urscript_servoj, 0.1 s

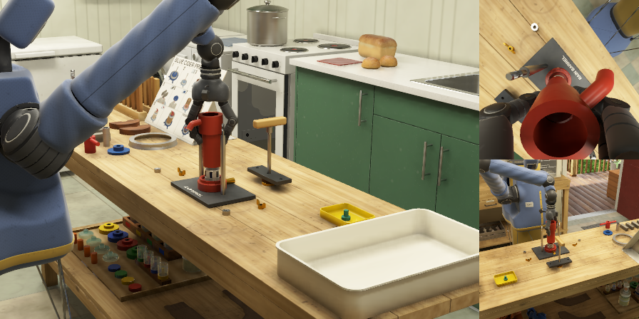R joints 136 23 -116 117 -65 34 44, 624 -34 173, 0 0 -100, -74 67 0, 48, tips 0 -39 176, 15 30 178, -15 32 178. Torso joints 447. Camera -332 -1966 742, 46 84 -28, 88 -48 0
servoj([2.3797, 0.4026, -2.0237, 2.0505, -1.1363, 0.6004, 0.7742])
rq_move(175)
set_thumb([0.000, -0.039, 0.176])
set_index([0.015, 0.030, 0.178])
set_middle([-0.015, 0.032, 0.178])
set_torso([0.447])

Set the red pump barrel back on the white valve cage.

servoj([2.3626, 0.4087, -2.0252, 2.0655, -1.1312, 0.5775, 0.7831])
rq_move(199)
set_thumb([0.000, -0.008, 0.165])
set_index([0.015, 0.005, 0.169])
set_middle([-0.015, 0.005, 0.170])
